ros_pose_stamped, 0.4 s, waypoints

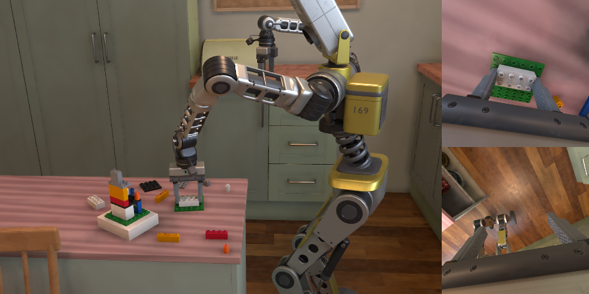R 388 -309 304, 0 0 -100, 0 -100 0, 110. L 411 340 28, 0 0 -100, 88 48 0, 62. Base. Camera -284 1506 725, 41 -84 -36, -90 -43 -3
right_pose: {position: {x: 0.3884, y: -0.3091, z: 0.3037}, orientation: {x: -1.000, y: 0.000, z: 0.000, w: 0.000}}
right_gripper: {position: 0.1100}
left_pose: {position: {x: 0.4110, y: 0.3402, z: 0.0285}, orientation: {x: -0.511, y: -0.860, z: 0.001, w: 0.001}}
left_gripper: {position: 0.0625}
base: {forward: 0.0000, left: 0.0000, turn_left: 0.000}

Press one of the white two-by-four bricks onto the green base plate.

right_pose: {position: {x: 0.3885, y: -0.3090, z: 0.3036}, orientation: {x: -1.000, y: 0.000, z: 0.000, w: 0.000}}
left_pose: {position: {x: 0.4111, y: 0.3401, z: 0.0084}, orientation: {x: -0.511, y: -0.860, z: 0.001, w: 0.001}}
left_gripper: {position: 0.0526}
base: {forward: -0.0001, left: 0.0000, turn_left: 0.000}
